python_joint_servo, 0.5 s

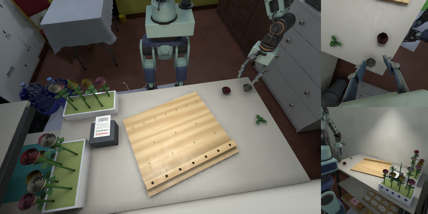R joints -66 50 -17 92 20 41 82, 353 432 910, 0 -1 -100, -69 -73 1, 62. Torso joints 451. Base. Camera 904 -18 1524, -53 -3 -85, 2 100 -5
arm.servo_j([-1.147, 0.871, -0.304, 1.608, 0.344, 0.723, 1.438])
arm.gripper.move(0.062)
torso.move(0.451)
base.move(0.000, 0.000, 0.000)

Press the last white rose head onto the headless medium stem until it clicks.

arm.servo_j([-1.173, 1.019, -0.284, 1.446, 0.362, 0.726, 1.501])
